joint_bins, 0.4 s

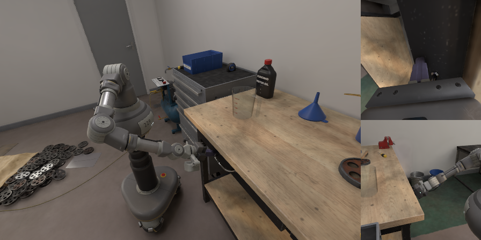R joints 70 106 55 96 13 9 -39, 560 -31 771, 64 64 -43, 31 31 90, 0. Torso joints 190. Camera 757 -713 1417, -40 76 -51, 91 40 -12

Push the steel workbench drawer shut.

126 129 129 127 128 127 128 0 128
